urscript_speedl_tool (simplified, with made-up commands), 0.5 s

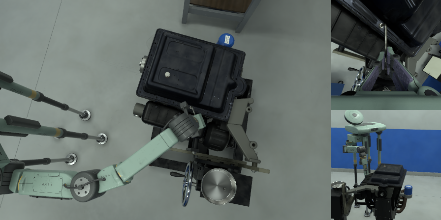R 131 907 105, 31 93 18, 88 -36 31, 4. Camera 1885, 0 99 17, 100 0 0

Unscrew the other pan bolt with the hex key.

speedl(in_tool([0.009, 0.036, 0.017, -0.49, 0.16, -0.59]), a=5)
rq_move(255)
